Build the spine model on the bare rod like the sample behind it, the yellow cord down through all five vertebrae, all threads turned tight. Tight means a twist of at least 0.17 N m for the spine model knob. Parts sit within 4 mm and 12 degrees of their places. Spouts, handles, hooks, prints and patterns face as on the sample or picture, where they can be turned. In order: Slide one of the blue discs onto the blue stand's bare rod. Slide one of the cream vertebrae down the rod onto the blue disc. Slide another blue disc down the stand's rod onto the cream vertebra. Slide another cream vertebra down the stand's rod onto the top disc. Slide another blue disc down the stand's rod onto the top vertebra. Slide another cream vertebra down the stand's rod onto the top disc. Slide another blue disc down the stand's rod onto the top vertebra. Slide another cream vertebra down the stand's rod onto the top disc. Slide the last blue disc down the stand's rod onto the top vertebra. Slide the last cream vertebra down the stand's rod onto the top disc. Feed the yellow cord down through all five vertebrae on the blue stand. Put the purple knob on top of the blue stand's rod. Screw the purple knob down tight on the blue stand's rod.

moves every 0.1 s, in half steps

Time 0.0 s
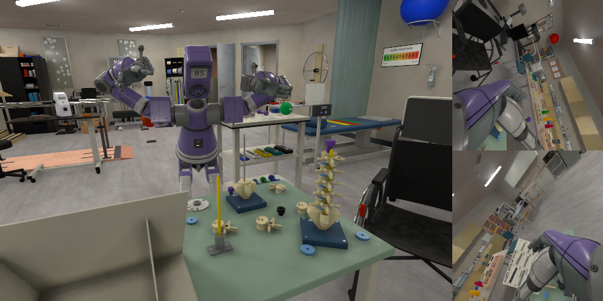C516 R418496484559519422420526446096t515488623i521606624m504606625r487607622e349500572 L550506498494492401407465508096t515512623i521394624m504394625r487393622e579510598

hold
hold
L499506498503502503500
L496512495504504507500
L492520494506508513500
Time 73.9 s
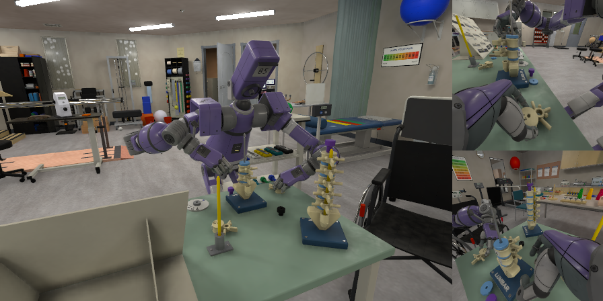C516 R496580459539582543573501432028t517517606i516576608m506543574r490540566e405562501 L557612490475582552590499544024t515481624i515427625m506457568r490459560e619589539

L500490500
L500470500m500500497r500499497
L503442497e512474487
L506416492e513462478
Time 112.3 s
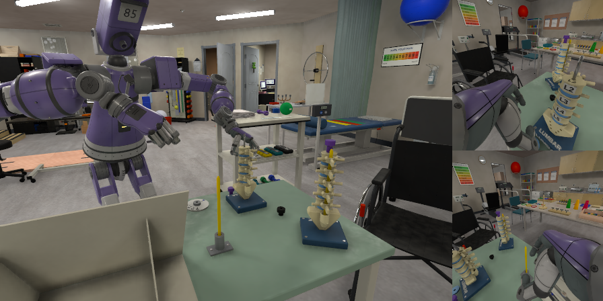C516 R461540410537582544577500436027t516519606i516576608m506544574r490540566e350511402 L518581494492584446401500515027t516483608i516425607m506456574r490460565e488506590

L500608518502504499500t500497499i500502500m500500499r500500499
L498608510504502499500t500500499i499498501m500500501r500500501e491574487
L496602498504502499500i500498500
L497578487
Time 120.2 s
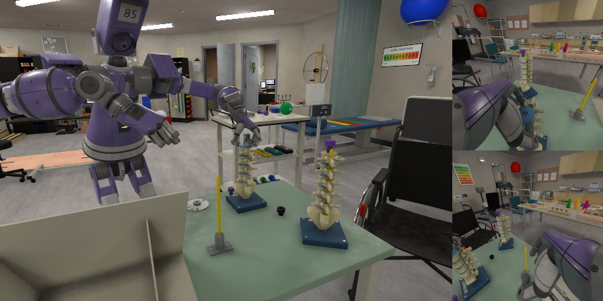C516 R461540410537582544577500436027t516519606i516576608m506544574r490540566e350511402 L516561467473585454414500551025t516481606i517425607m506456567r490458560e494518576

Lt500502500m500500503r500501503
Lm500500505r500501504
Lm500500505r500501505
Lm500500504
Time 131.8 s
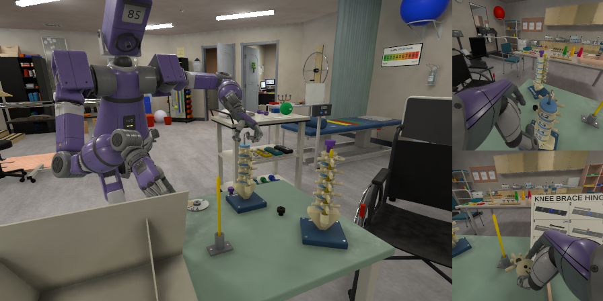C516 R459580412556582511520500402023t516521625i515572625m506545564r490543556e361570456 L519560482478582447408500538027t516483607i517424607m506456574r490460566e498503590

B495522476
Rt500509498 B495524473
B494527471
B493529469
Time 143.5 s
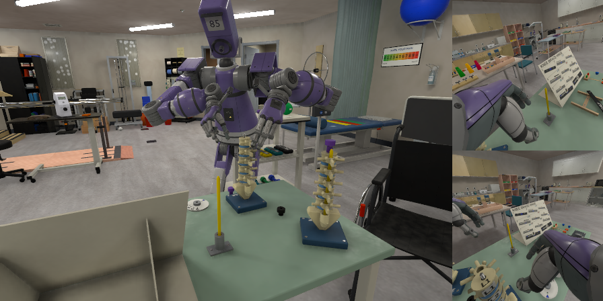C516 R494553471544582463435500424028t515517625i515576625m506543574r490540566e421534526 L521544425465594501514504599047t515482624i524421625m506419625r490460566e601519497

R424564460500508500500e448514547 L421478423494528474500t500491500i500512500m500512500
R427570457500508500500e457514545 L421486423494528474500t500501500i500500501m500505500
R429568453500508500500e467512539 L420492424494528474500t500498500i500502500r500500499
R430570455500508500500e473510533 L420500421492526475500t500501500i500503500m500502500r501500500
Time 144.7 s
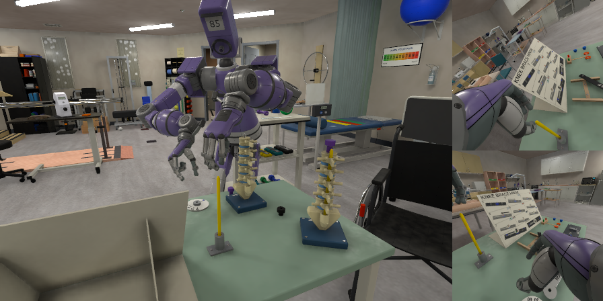C516 R465580452539582459428500431028t515517625i515576625m506543574r490540566e408539540 L494551398500600501551500586023t515471624i524432625m506433625r490460565e554515475

Lt500504501i500499501m500498501r500500501
hold
Li500499500
hold
L500502500
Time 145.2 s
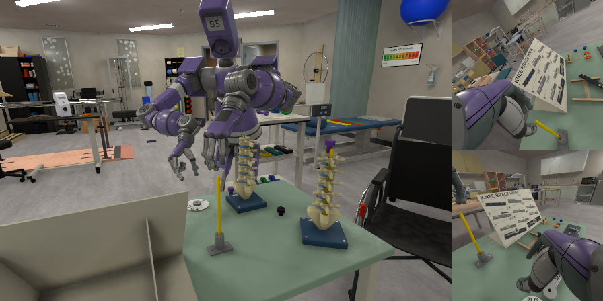C516 R465580452539582458427500431028t515517625i515576625m506543574r490540566e408539540 L494551398500600500551500586028t515475624i524432625m506432625r490460566e554515475

L500516500499500498500
L500532500
L500540500
L502540499
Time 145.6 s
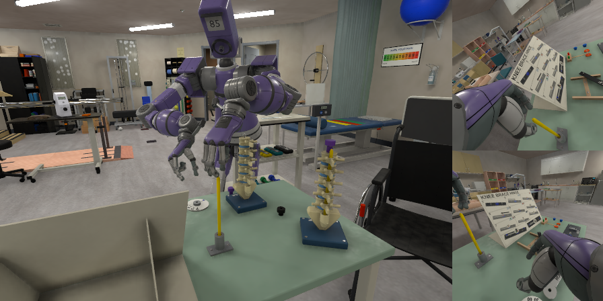C516 R465580452539582459427500431028t515517625i515576625m506543574r490540566e408539540 L494556398500600500551500586028t515475624i524432625m506432625r490460566e554518476

L499534498
L500526500
L500516500
hold
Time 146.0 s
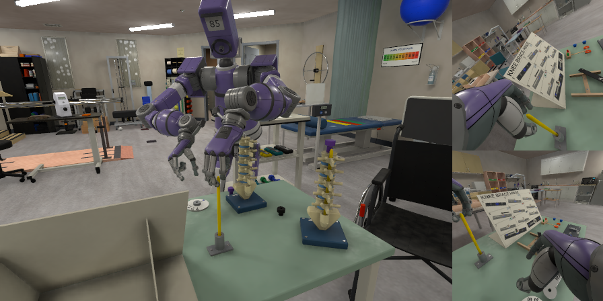C516 R465580452539582458428500431028t515517625i515576625m506543574r490540566e408539540 L494562398500600500551500586028t515475624i524432625m506432625r490460566e554520477

hold
hold
Lt500494500i500504500m500505500
hold
Li500504500m500505500
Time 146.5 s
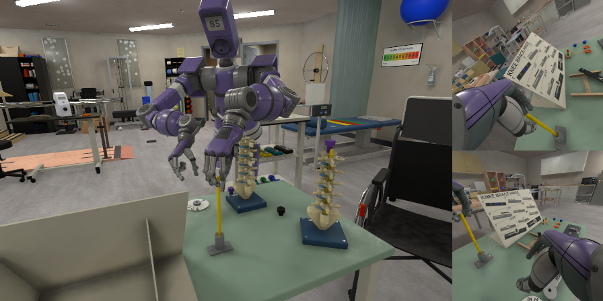C516 R466580452539582458428500431028t515517625i515576625m506543574r490540566e408539540 L494562398500600500551500586019t515470624i524435625m506436625r490460566e553520477

Lt500496500i500505500m500505500
Lt500496500m500505500
Lt500496500i500505500m500506500
Lt500496500i500505500m500506500
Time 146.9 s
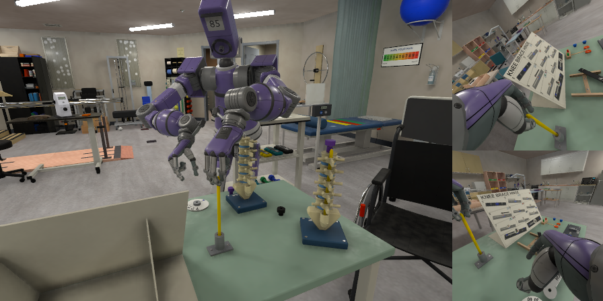C516 R465580452539582458427500431028t515517625i515576625m506543574r490540566e408539540 L494562398500600500551500586009t515465624i524440625m506442626r490460566e553520477

Lt500495500i500505500m500506500
Lt500495500i500505500m500506500
Lt500495500i500505500
Lt500500499i500506500
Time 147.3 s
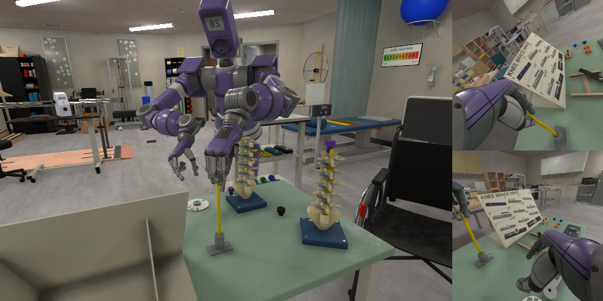C516 R465580452539582458427500431028t515517625i515576625m506543574r490540566e408539540 L494562398500600500551500586001t515462625i524445626m506447626r490460566e553520477

Lt500495498i499502499m500503498
Lt501491497i499502498m500504497r500500497
Li499500498m500502498
Lt500493498r500500497
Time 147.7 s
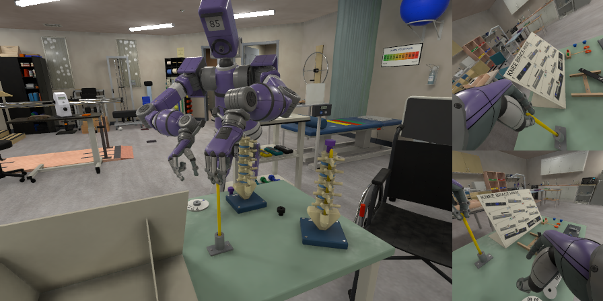C516 R465580452539582458427500431028t515517625i515576625m506543574r490540566e408539540 L494562398500600500551500586000t516461624i524444625m506448625r490460563e553520477

L500496500t500495498i499503499r500500497
L500492500
L500482500r500499498
L500472500500502500500r500499498
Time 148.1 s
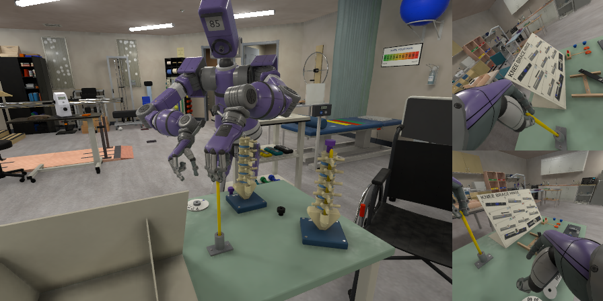C516 R465580452539582458428500431028t515517625i515576625m506543574r490540566e408539540 L494559398500600500551500586000t516461624i524445625m506448625r490459561e554520476

L500458500
L500444500500504500500t500494499
L500432503500506500500r500499499
L501418504500508500500e505458493
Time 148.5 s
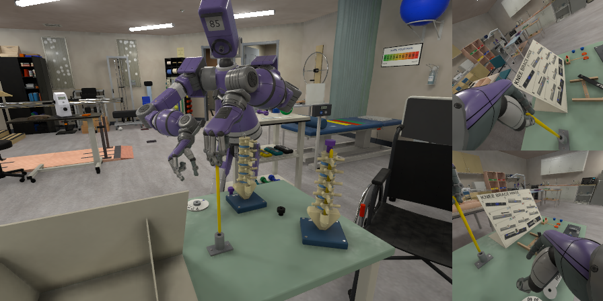C516 R465580452539582458428500431028t515517625i515576625m506543574r490540566e408539540 L494547399500600500554500584000t516461625i524445625m506448625r490458559e554515475

L503410510500510500500t500494498i499504499e509454492
L507404518500512500500e513454494
L510406531500514500500
L514406541500516500500m500503499r500500499
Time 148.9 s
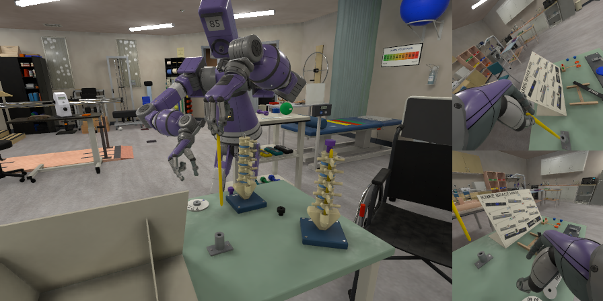C516 R465580452539582458428500431028t515517625i515576625m506543574r490540566e408539540 L496528403500600499561501579000t516461624i524445626m506448625r490458559e557506474

L520416551502516499500t500493498
L523422561502516499500
L527428572500518500500
L530436582501518502500
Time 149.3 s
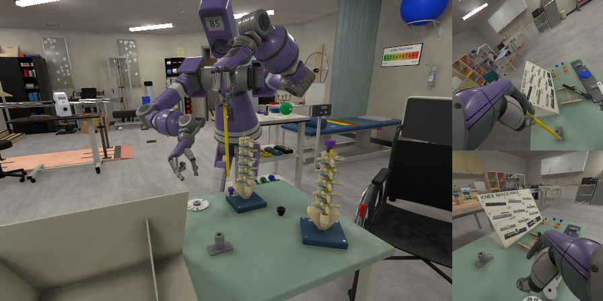C516 R465580452539582458428500431028t515517625i515576625m506543574r490540566e408539540 L501512416500600498570501571000t516461624i524445626m507448625r490458558e565502475

L533442588503516500500
L535448594502516499500e557486517
L536452595502518499500
L538458594503518500500
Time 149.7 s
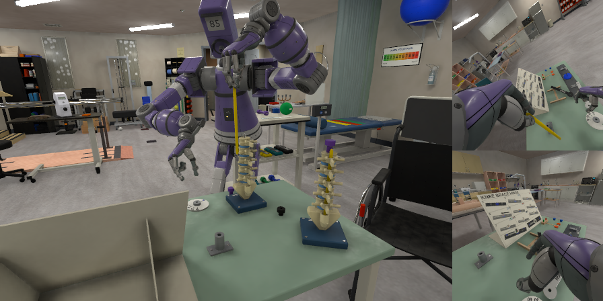C516 R465580452539582458428500431028t515517625i515576625m506543574r490540566e408539540 L508501436501600498578501562000t516461624i524445626m507448625r490458558e577499478

L538464591503516500500
L534472586503514500500
L532478578503514500500
L527484566503512500500
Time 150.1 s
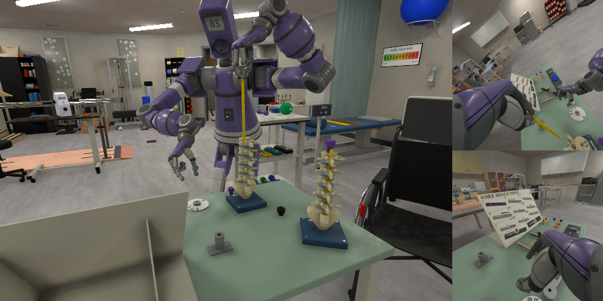C516 R465580452539582458428500431028t515517625i515576625m506543574r490540566e408539540 L515495453500600499584500554000t516461624i524445626m507448626r490458558e586499482

L524488556502510499500
L517494541502506499500
L512498529503504500500
L507502518501504502500
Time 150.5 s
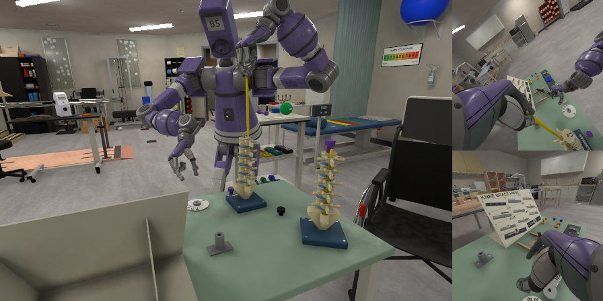C516 R465580452539582458428500431028t515517625i515576625m506543574r490540566e408539540 L519494461500600499587500550000t516461624i524445626m507448626r490458558e590498485

L505504509
hold
L500500500502500499500
hold
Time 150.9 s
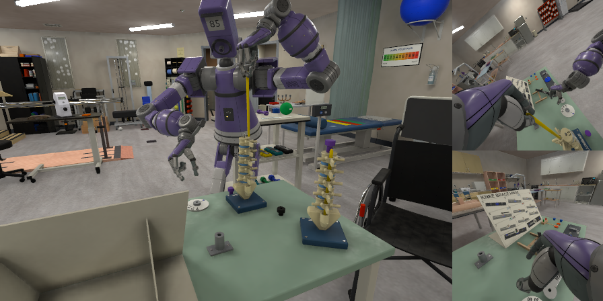C516 R465580452539582458427500431028t515517625i515576625m506543574r490540566e408539540 L519495462501600499587500549000t516461624i524445626m507448626r490458558e591499486

hold
hold
L503508500498500504500
L503514500
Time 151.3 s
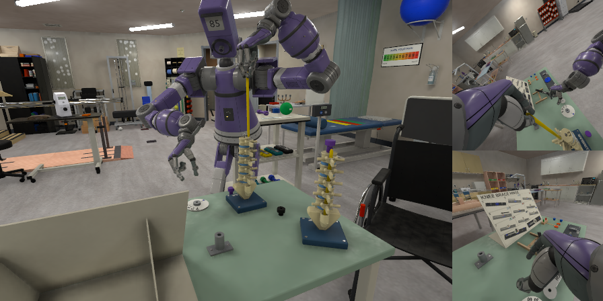C516 R465580452539582458428500431028t515517625i515576625m506543574r490540566e409539540 L519496462499600499587501549000t516461624i524445626m507448626r490458558e592499486

L504518499498500504500
L502516499498500501500
L500516500
L500514500
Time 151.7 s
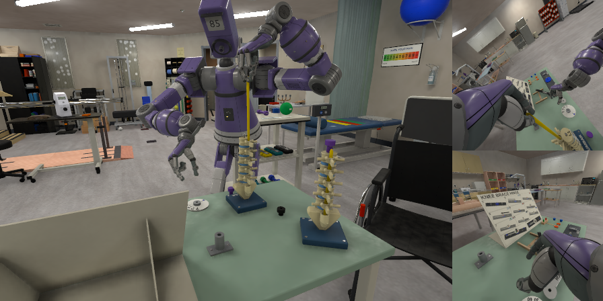C516 R465580452539582458428500431028t515517625i515576625m506543574r490540566e408539540 L520499462498600498587502549000t516461624i524445626m507448626r490458558e594501488

L500510500
hold
hold
hold
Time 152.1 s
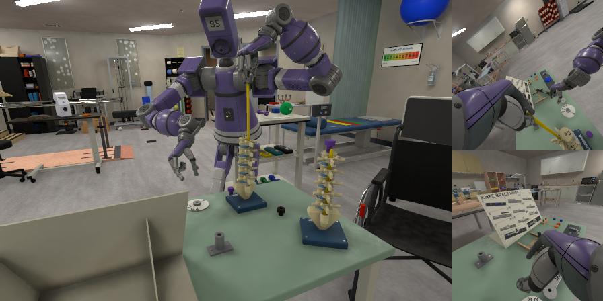C516 R465580452539582458427500431028t515517625i515576625m506543574r490540566e408539540 L520500462498600498587502549000t516461624i524445626m507448626r490458558e595502488

hold
L501512502498500501500
L501528502
L501546502498500501500e527514522
